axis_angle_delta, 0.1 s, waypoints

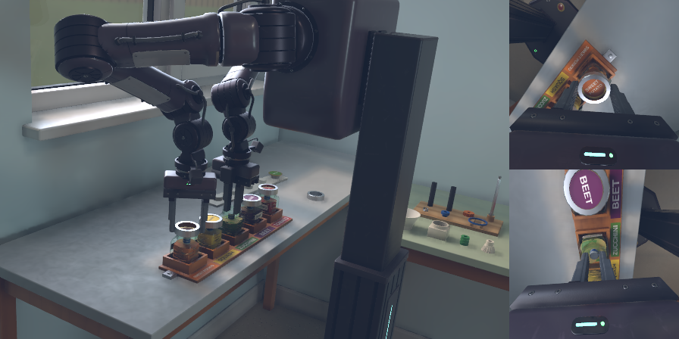R 269 -49 911, 0 0 -100, -100 0 0, 17. L 268 142 922, 0 0 -100, 80 60 0, 55. Base. Camera -394 1101 1421, 45 -84 -29, -87 -49 9

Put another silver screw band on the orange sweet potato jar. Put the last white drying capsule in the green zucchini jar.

right position: 0.0 -0.1 0.1; rotation: 0.53 -0.44 0.72 0.4; gripper: 1.0
left position: 0.0 0.0 -0.2; rotation: 0.90 -0.38 0.20 0.5; gripper: 6.7
base: 0.0 0.0 0.0
